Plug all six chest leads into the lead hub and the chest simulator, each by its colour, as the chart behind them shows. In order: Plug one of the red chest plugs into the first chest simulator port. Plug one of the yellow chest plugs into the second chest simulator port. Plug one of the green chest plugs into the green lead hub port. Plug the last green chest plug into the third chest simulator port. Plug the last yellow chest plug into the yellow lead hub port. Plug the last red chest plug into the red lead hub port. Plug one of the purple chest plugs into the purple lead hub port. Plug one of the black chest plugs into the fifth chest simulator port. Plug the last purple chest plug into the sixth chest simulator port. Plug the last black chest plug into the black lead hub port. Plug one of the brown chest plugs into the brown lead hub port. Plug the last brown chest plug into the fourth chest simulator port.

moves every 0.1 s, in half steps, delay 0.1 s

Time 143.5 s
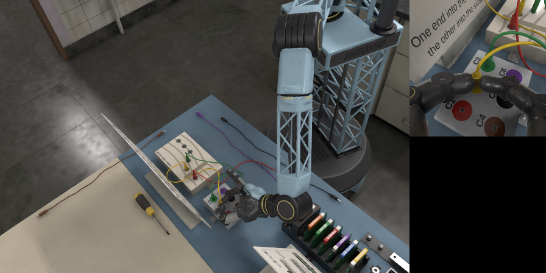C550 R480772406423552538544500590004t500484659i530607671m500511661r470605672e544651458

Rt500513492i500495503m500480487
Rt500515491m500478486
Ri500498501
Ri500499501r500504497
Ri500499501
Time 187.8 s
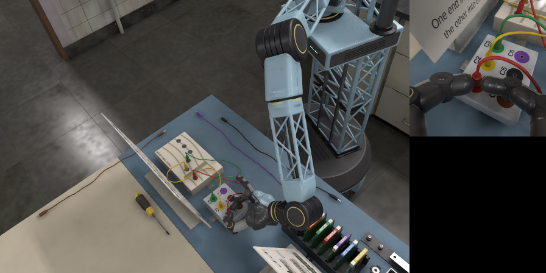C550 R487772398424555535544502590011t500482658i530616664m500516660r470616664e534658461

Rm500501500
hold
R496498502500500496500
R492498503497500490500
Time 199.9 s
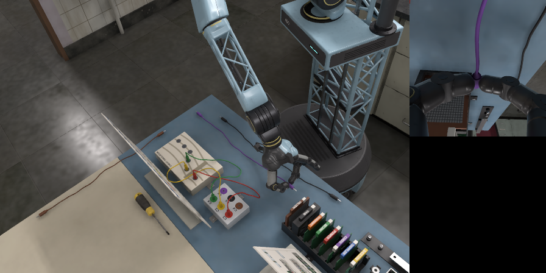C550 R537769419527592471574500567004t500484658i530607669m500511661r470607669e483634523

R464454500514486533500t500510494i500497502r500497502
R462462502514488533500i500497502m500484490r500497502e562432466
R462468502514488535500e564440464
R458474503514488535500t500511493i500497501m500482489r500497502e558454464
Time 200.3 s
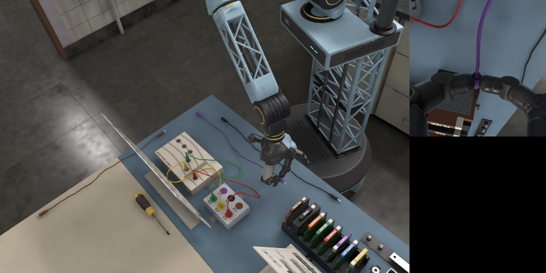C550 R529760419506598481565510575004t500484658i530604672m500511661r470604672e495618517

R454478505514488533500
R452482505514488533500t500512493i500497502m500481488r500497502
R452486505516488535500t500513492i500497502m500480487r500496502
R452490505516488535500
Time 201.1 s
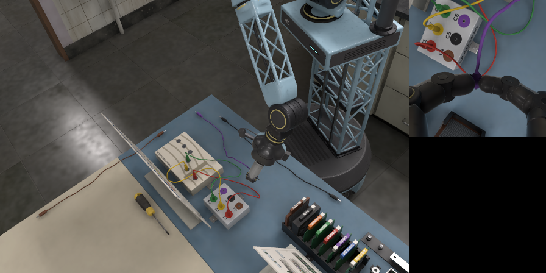C550 R506753422459591499540519590004t500484658i530597676m500511661r470596676e515609502

R448498507518488533500
R448502505518488533500
R450506505518488533500i500498500r500499501
R452512503518486533500
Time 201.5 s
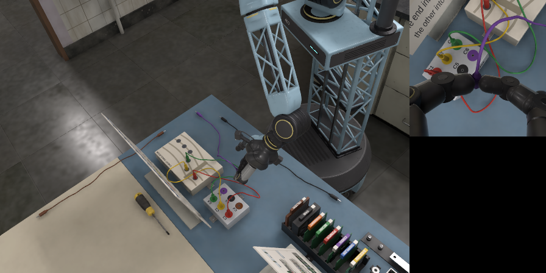C550 R494753423439579506527515595004t500484658i530596676m500511661r470596676e520612494

R454520499518486531500
R458532495518488529500
R466542494516488527500
R475548492513490523500
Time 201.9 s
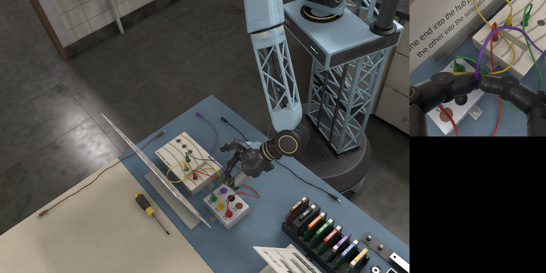C550 R484757423423564508516506599004t500484658i530594676m500511661r470595677e523621483

R483546491511492519500
R492532495
hold
Rt500512493i500500501m500480488
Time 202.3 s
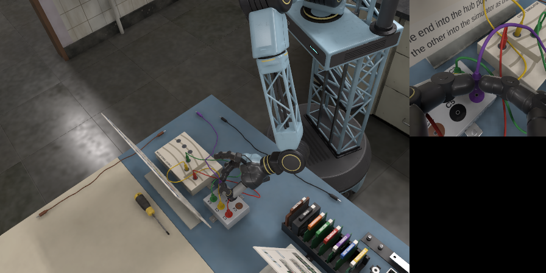C550 R481765421417555508511501599004t500484658i530594676m500511661r470595677e525629477

R500502502500498500500t500509495i500498501m500485492r500498500
Rt500507496i500498501m500489494
Ri500499500
Ri500501500r500501500
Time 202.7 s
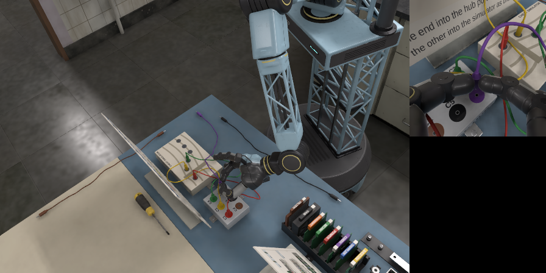C550 R481765421416554508510501600004t500484658i530593677m500511661r470593677e525629477

hold
R502500500
R506508502500500504500
R510516501503500508500
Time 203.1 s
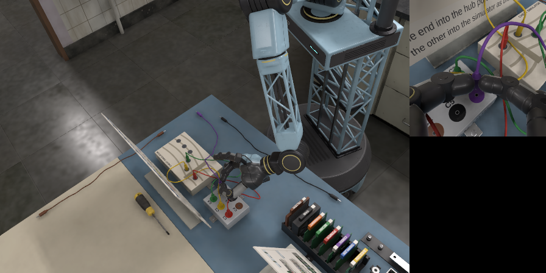C550 R481765421417555507510501600004t500484658i530594677m500511661r470594677e525629477

R508520499503500508500t500508496i500501500m500487493r500501499
R504514500500500506500t500507496m500489493
R502508502500500504500
hold
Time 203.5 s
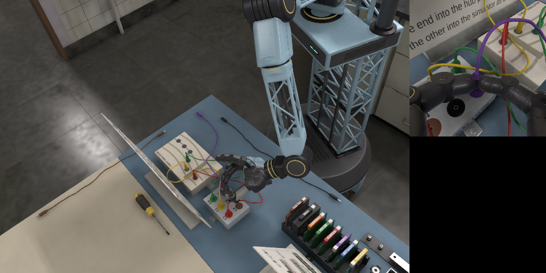C550 R483769421414550508510501600004t500484659i530595677m500511661r470594676e527634473

R500500500
hold
hold
hold
R498502502
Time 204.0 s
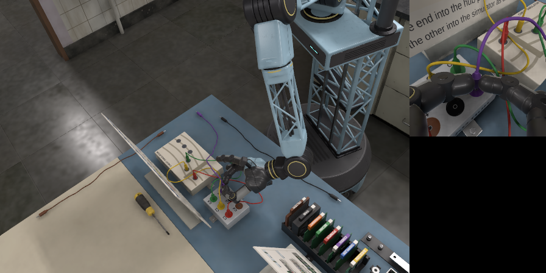C550 R483769421414550508510501600004t500484659i530595677m500511661r470595676e527635473

R498506502
R500510500
R500510500
R500510500
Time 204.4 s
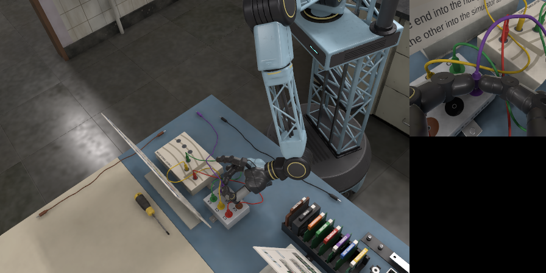C550 R483770421413549508510501600004t500484659i530595677m500511661r470595676e527636472

R500512500t500509495i500500499m500486492
R502514500t500510494m500484491
Rt500511494m500483490
Rt500512493m500481488
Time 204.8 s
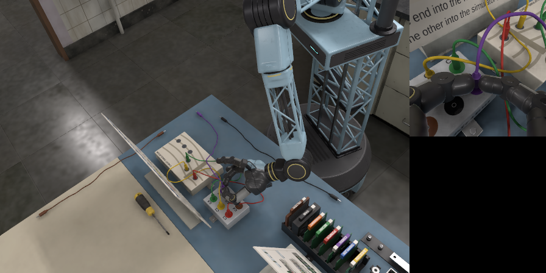C550 R483772421413549508510501600004t500484659i530595676m500511661r470595676e527637472

Rt500514492m500479487
Rt500514491m500478486
hold
R502508500
hold
R500508502
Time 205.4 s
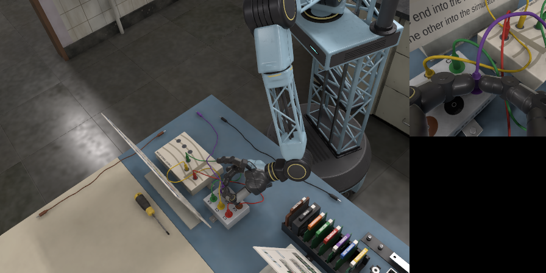C550 R483772421413549508510501600004t500484659i530595676m500511661r470595676e527637472

hold
R500508500
R500508500
hold
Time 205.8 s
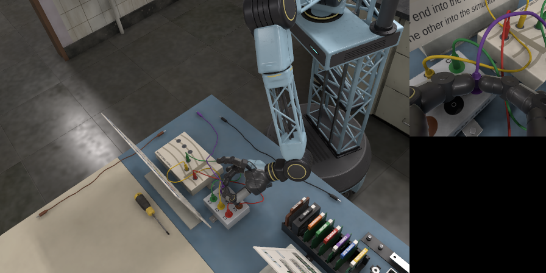C550 R483772421413549508510501600004t500484659i530595676m500511661r470595676e527637472

Rt500510494i500507497m500485490r500508497
Rt500501498i500520489m500497496r500520489
Rt500495499i500523486m500507499r500526483
Ri500519487m500508500r500521485
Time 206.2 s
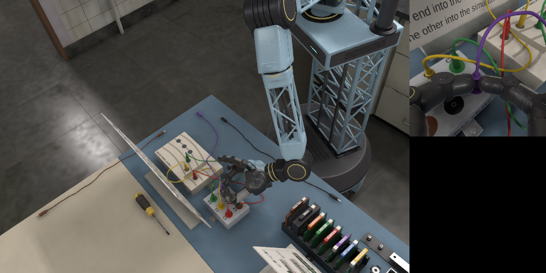C550 R483772421413549508510501600004t500484658i530608669m500512660r470608669e527637472

Rt500494500i500513490m500509501
Rt500495500m500504500
Rm500501500
R500500500500500498500
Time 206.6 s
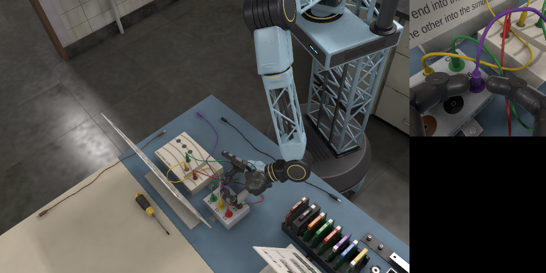C550 R483773421414550508510501600019t500477657i530625657m500520660r470625657e527638472

R496496500499500490500
R492494501499500484500t500500501
R488494503499500482500
R492494501499500482500t500501501
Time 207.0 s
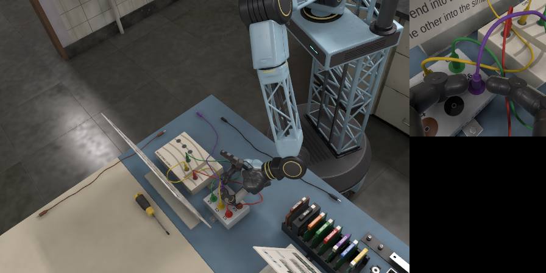C550 R482772421418556508510500600019t500477658i530625657m500519660r470625657e524635474

hold
R498498500t500501500
Rt500501500
Rt500501500
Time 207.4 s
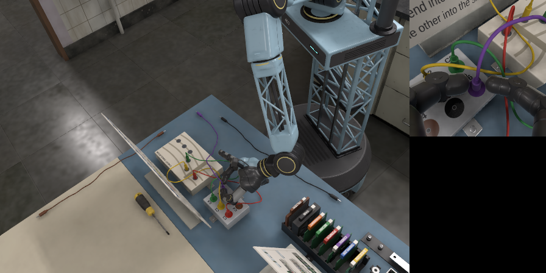C550 R481772421421561508510500600018t500478658i530625657m500519660r470625657e521632478

Rt500502499m500499500
R498500500t500505499m500495500
Rt500505500
Rm500495500
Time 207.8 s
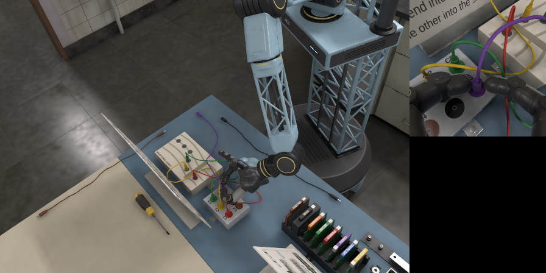C550 R481772421421561507510500600012t500481658i530625657m500517660r470625657e521632478

Rt500503500m500495500
Rt500501499m500497499
Rt500506496i500496503m500489494r500496503
Rt500511493i500493506m500481489r500493506
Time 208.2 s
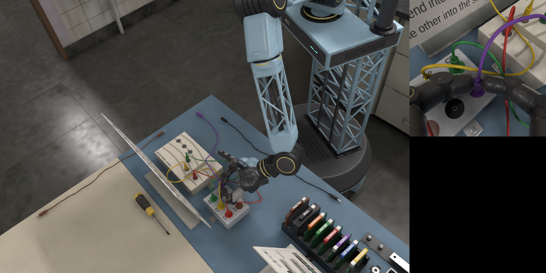C550 R481772421421561508510500600007t500483658i530624658m500514660r470623658e521632478

Rt500513493i500493506m500480488r500493506
Ri500492506r500492506
Ri500492506m500480488r500492506
Ri500492506r500492506
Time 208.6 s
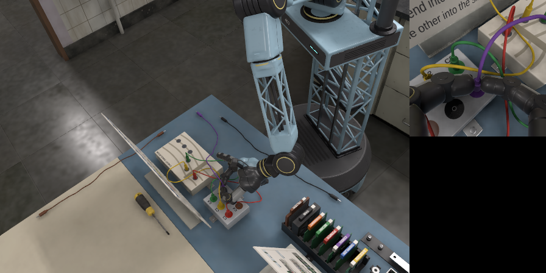C550 R481772421421561508510500600005t500484657i530614666m500513659r470614666e521632478

Ri500492505r500492505
Rt500512493i500492505r500492505
hold
Ri500493504r500494504
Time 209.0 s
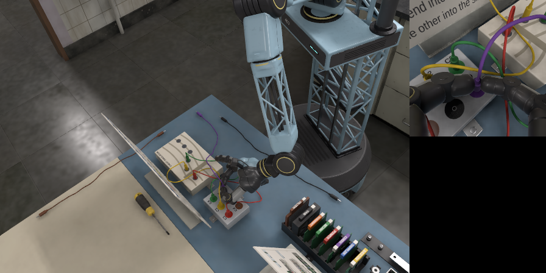C550 R481772421421561508510500600005t500484657i530606671m500513659r470605671e521632478

R502504500
R502510500
R500516500i500497501r500500499
R500520500
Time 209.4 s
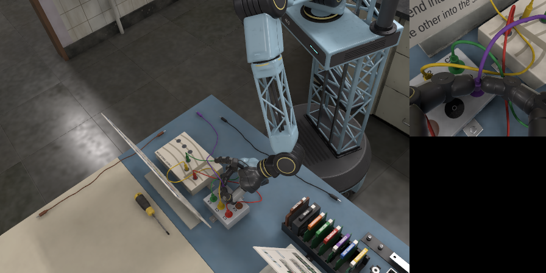C550 R481772421421561508510500600005t500485657i530600674m500513659r470601675e521633478

R500522500i500498501r500500499
R502520500i500497501r500496502
R502518500500500498500r500494503
hold
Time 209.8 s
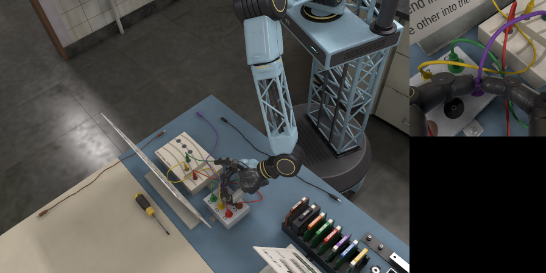C550 R481774421421561508510501600005t500485656i530596676m500513659r470599675e521634477

hold
R502512500
R502506500
R502502500
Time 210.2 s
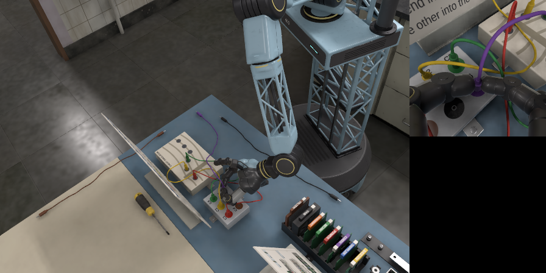C550 R481774421422562508510500600005t500485657i530595676m500513659r470595676e521634478

R502498500
R502498500
R502498500
R500498502
hold
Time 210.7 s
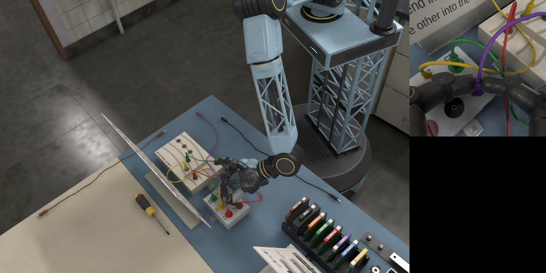C550 R481773421422562508510500600005t500485657i530595676m500513660r470595676e521633478

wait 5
Rt500511494i500502499m500482489r500502499
Rt500504497i500514493m500491495r500514492
Rt500497500i500517491m500502499r500522487
Rt500494501i500521487m500506501r500521486
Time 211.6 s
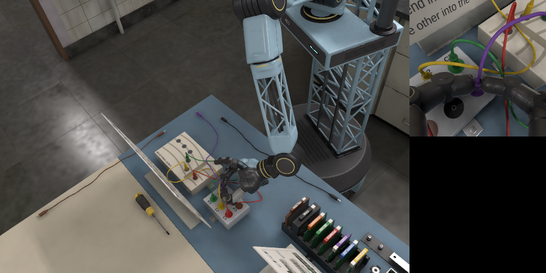C550 R481773421422562508510500600005t500484657i530599674m500513660r470599674e521633478

R500498500i500516489m500507501r500516489
Rt500495501i500511491r500510492
Ri500506495m500502500
Ri500505496
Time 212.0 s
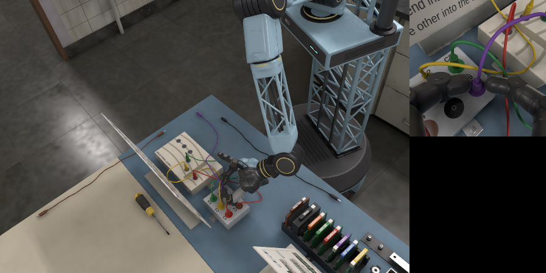C550 R481773421422562508510500600017t500479658i530620661m500519660r470622659e521633478

R508496499m500499500
R520486499t500499500
R528480498
R530478498t500501500
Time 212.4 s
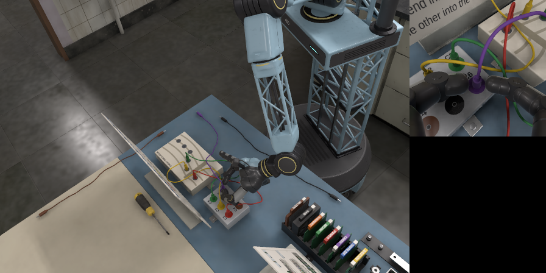C550 R483772421422562507510500600018t500477658i530623658m500519660r470624657e522632478

R522484499
R510492499
Rt500501500
hold
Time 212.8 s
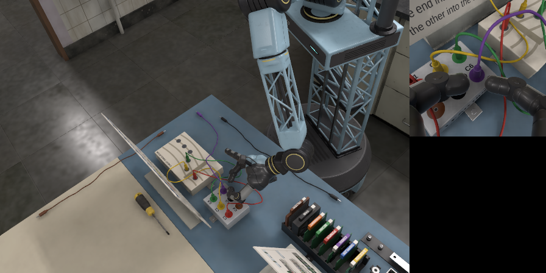C550 R488768421422562507510500600017t500478658i530623658m500519660r470624657e524629478

hold
R517482481
R534464460
R551446449502498500500
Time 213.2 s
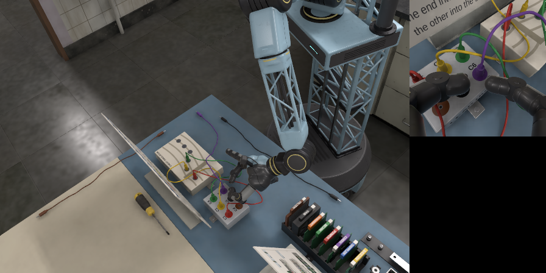C550 R491765416422562507510500600017t500478658i530623658m500519660r470624657e526628477

R555436452504492500500
R555428478506482500500
R551428511510472499500
R537438540514468499500
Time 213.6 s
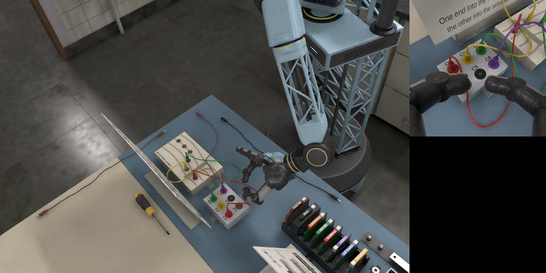C550 R502750411421562501497495600017t500478658i530623658m500519660r470624657e533617480

R522454557516468501500
R512468563516468501500
R506476568518468501500
R500486570522470503500
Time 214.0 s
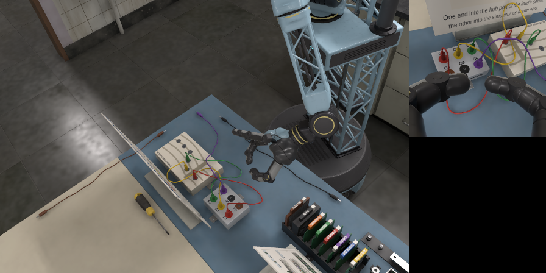C550 R506743422422562490476485596017t500478658i530623658m500519660r470624657e534606488

R496496568524472502500
R490504565524474502500
R486508567524474502500
R484512567526476502500
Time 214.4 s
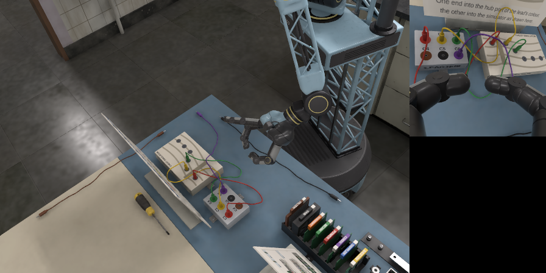C550 R505742437424562484456468584017t500478658i530623658m500519660r470624657e535597497

R484518563528476502500
R482520559530478502500
R482520559530480502500e487494515
R486518559532480500500e487494517
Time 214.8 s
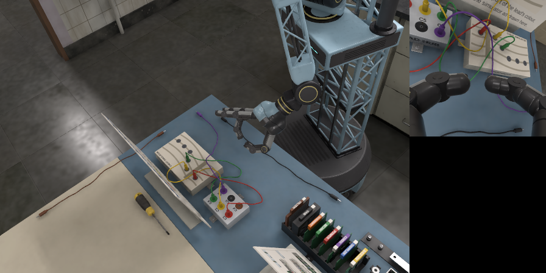C550 R501746450426565484443451566017t500478658i530623658m500519660r470624657e533594501

R486518557532480498500
R485516555532482498500
R485516551532482498500
R485516551532482496500
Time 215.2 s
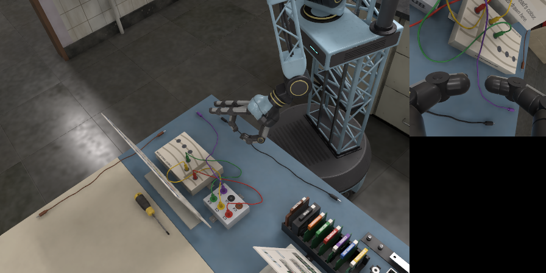C550 R498750464428569489433437541017t500478658i530623658m500519660r470624657e531593505

R485516549532482494500
R485514549532484494500
R487514549534484494500
R487514549534484492500
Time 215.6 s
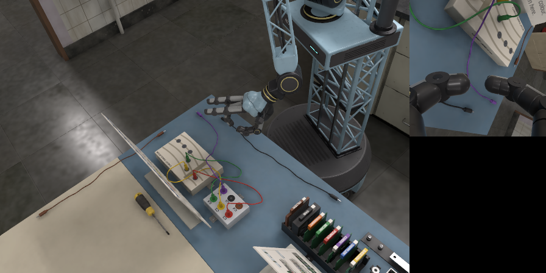C550 R494754475432574497427433515017t500478658i530623658m500519660r470624657e530592508

R487516547531484490500
R487516545531484490500
R489516545531484490500
R489514543531484490500
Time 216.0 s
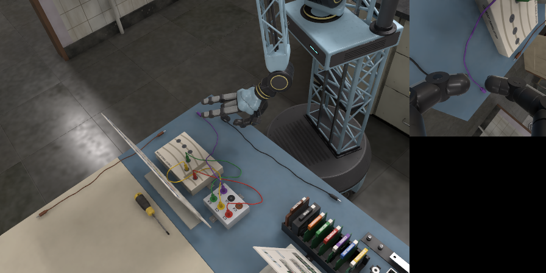C550 R492757485437578507422438490017t500478658i530623658m500519660r470624657e529591509

R489516543531484488500
R487520543531484486500
R489522543531484486500
R489524543529484486500
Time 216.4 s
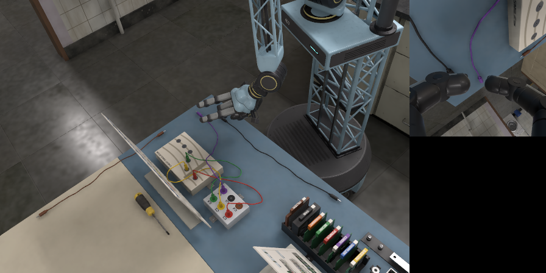C550 R490761493443580516420449470017t500478658i530623658m500519660r470624657e528592509

R489528541529482484500
R487532541529482484500
R489536541529482484500
R490540537525484484500
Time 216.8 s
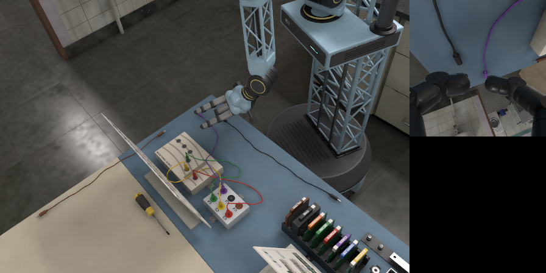C550 R487767502449582527420467449017t500478658i530623658m500519660r470624657e523596508

R492542533523486485500
R492538529519488487500
R493530520513490489500
R497516512508494494500
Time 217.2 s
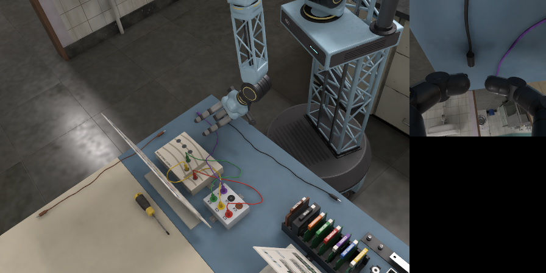C550 R486776509455582535424485437017t500478658i530623658m500519660r470624657e517604505

hold
hold
R502500500
R500504500
R500520500500498500500
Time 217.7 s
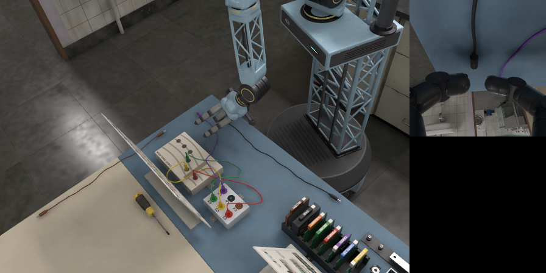C550 R486777510456582536425488435017t500478658i530623658m500519660r470624657e515606504

R502536502
R502538502500498500500
R500528500
R498514500
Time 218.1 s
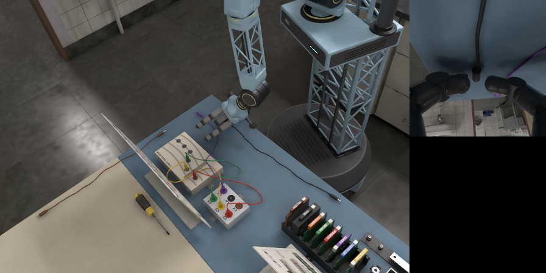C550 R486783510456582536425488435017t500478658i530623658m500519660r470624657e513611501

hold
hold
Rt500503500m500496499
Rt500504500m500495499
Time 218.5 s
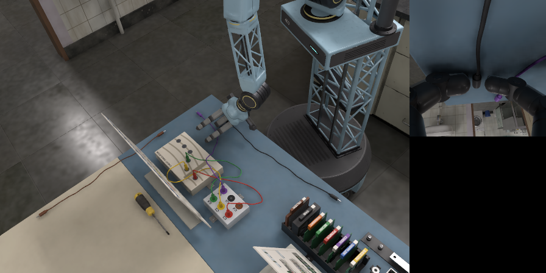C550 R486785510455582535426488434015t500479658i530623658m500518660r470624657e512613500

Rt500504500m500495500
Rt500504500m500495500
Rm500495500
Rt500503500m500495500
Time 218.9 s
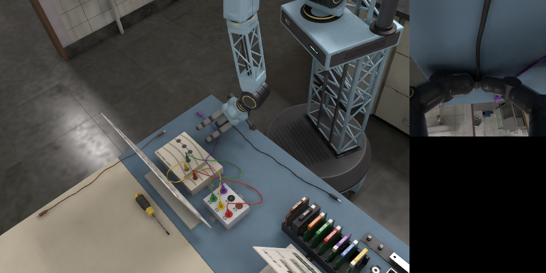C550 R486785510455582535426488434005t500484658i530623658m500512660r470624657e512613500

Rt500499500m500499500
Rt500503497i500499500m500493495r500497502
Rt500508495i500496503m500485491r500494505
Rt500510494i500493506m500484489r500493506
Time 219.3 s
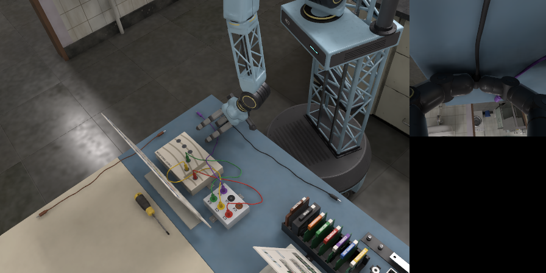C550 R486785510455582535426488434004t500483657i530620661m500511660r470622659e512613500

Rt500507496i500493505m500488493r500492506
Rt500506497i500494505m500491495r500492506
Rt500507496i500493505m500489493r500492506
Rt500508496i500492505m500487492r500492505
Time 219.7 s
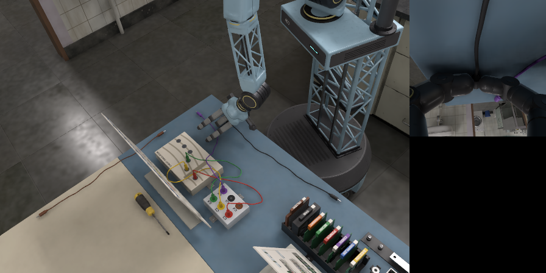C550 R486785510455582535426487434004t500483657i530614666m500511660r470612667e512613500

Rt500509494m500485490r500492505
R500486500498502502500t500511493i500492505m500482488r500492505
R498458500494508504500t500512493i500492505m500481488r500492505
R492434495491514509500t500512494i500492505m500482489
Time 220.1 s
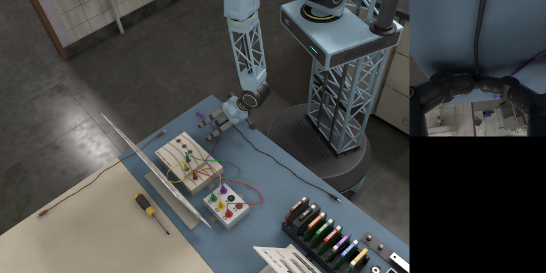C550 R485783510454582534425485436004t500483657i530608670m500511660r470604672e512612501

R485428489485520515500t500510495i500492504m500484491
R481434483479522517500t500511494m500482489
R479442481477522517500t500512493i500496502m500480487
R477448481477520517500t500513492i500495502m500479486
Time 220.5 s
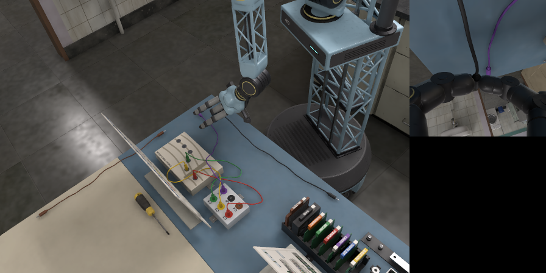C550 R482768507450581530419469450004t500484658i530599674m500511660r470599675e519599508

R475452480475520518500
R475458478473518518500
R473464478471516518500
R473472478469516516500
